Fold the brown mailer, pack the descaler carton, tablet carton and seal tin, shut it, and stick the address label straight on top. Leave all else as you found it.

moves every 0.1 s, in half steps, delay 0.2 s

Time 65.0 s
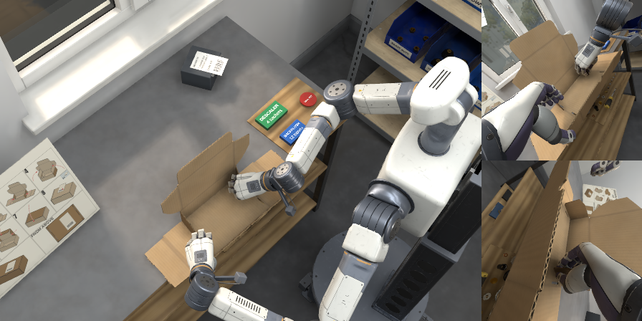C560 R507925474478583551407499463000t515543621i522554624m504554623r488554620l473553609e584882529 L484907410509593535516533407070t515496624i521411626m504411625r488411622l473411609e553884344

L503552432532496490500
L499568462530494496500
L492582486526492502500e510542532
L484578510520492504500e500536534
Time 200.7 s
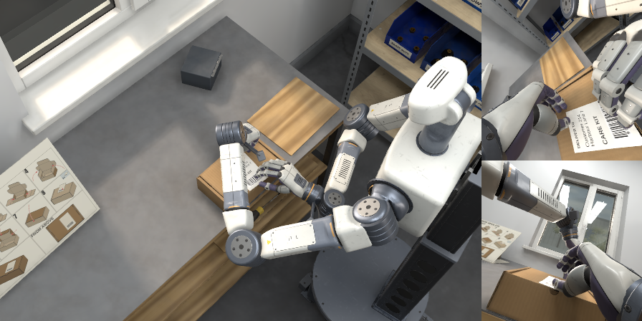C560 R522903471414544527468413539021t515528624i521565625m504565625r488566622l473567609e606907524 L510907497484599497439487422016t515469624i521438625m504438625r487437622l472436609e509874404

L488506486
L486506486
L484506486i501500500
L486506486
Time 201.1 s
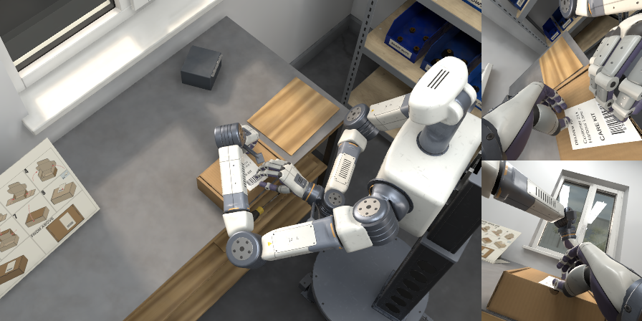C560 R522903470414544527468413539021t515528624i521565625m504565625r488566622l473567609e606907524 L509908496484599497439488422016t515469624i521438625m504438625r487437622l472436609e510874402

hold
Li500503500
L496508496i500504499
Le498494498
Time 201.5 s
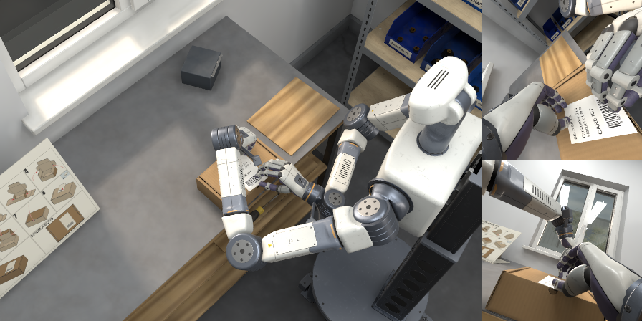C560 R522903471414544527468413539021t515528624i521565625m504565625r488566622l473567609e606907524 L507907494484599498439488422017t515469624i522435626m504438625r487437622l472436609e510874401

Li499505499
hold
L496506496498500502500
R504498504 L494504494498498500500i500504499
R524488520 L492496490500496494500i500504499
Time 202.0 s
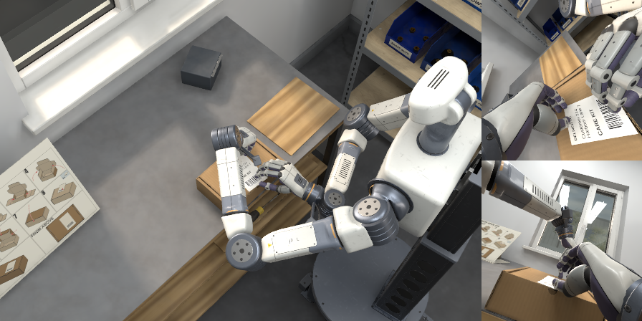C560 R522903471414544527468413539021t515528624i521565625m504565625r488566622l473567609e606907524 L507908494485599497438488422016t515469624i521437626m504438625r487437622l472436609e509873400

R544480535t500492500i500508500m500508500r500508500l500508500e534510536 L492488482502494486500
R553474547t500488500i500512500m500512500r500511500l500512500 L494488476502490478500i500499500
R553472553r500510500 L494498474502488476500
R551468559e553504551 L492510478504490480500i500497500
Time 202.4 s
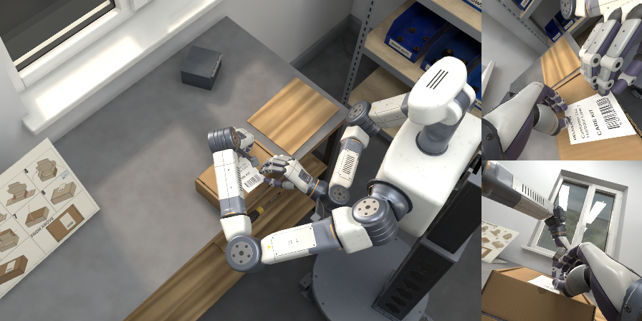C560 R527901474414544527468414539025t515527625i521567626m504567625r488568622l473569609e609908528 L506907492489599498440491420014t515469624i521441625m504438625r487437622l472436609e509873398

R549466565e563504551 L494520484502492484500
R551464569e559492559 L498522490
R551464571e551480565 L500518498i500500501
R549464573e551472567 L500518498i500499500
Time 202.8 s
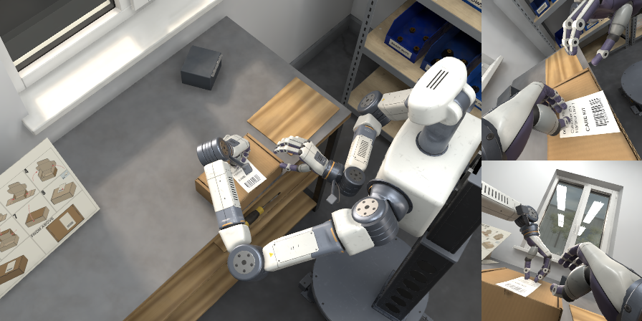C560 R538894486414544527468414539045t515517624i521577626m504577625r488577622l473579609e621909540 L505908488504600499446502416015t515469624i521438625m504438625r487437622l472436609e511875394

R541470563e545472559 Lt501496499i500501500
R522482536 L500510498t501492498i500503499m500502500
R504496512 L504504496t501489498i500504499
L510494486500500498500t500503501i500499500m500499501
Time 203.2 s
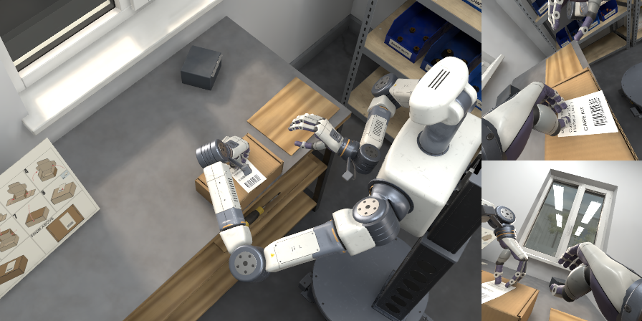C560 R549886501414544527468414539045t515517624i521577626m504577625r488577622l473579609e632903553 L505908487505600500446502416015t515468624i521438625m504438625r487437622l472436609e511875393

L518486476i500498501
L526490470
L526502470
R500500500 L518514478
